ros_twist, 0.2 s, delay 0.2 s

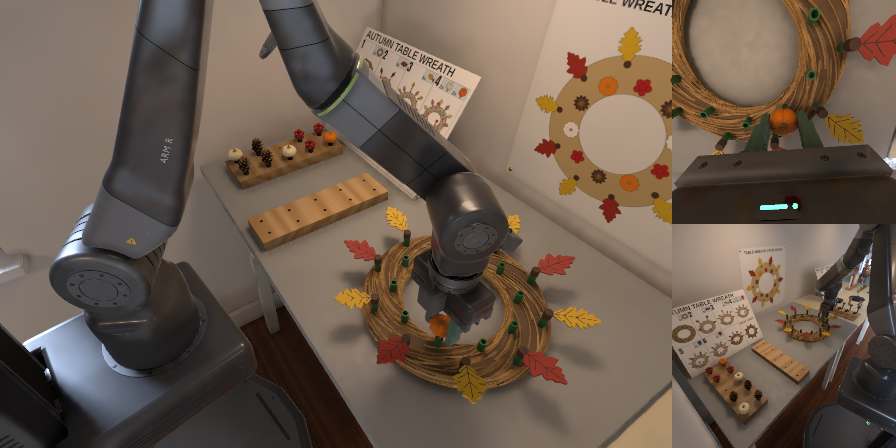R 407 -327 83, 3 0 -100, -16 -99 -1, 35. Base. Camera 71 -503 618, 46 58 -67, 77 -64 -3

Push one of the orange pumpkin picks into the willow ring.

twist: {linear: {x: 0.000, y: 0.000, z: -0.011}, angular: {x: 0.01, y: 0.01, z: 0.00}}
gripper: {position: 0.049}
cmd_vel: {linear: {x: 0.000, y: 0.000}, angular: {z: 0.00}}
